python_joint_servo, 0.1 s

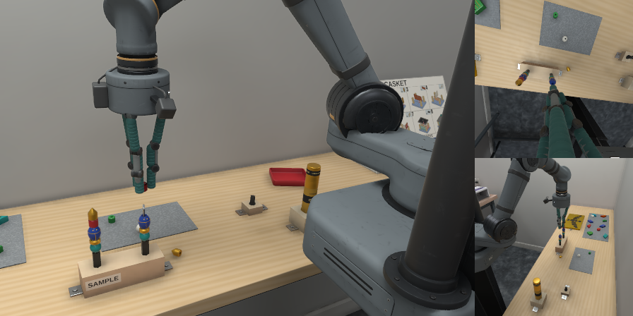R joints -8 -57 27 95 -18 68 -7, 372 365 1059, -1 0 -100, 81 -59 -1, 14. Torso joints 832. Camera -275 536 1393, 80 -45 -39, -47 -88 6
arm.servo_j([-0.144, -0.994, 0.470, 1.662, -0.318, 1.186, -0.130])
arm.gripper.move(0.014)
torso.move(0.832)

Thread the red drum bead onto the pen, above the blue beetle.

arm.servo_j([-0.140, -0.998, 0.483, 1.670, -0.310, 1.163, -0.122])
arm.gripper.move(0.010)
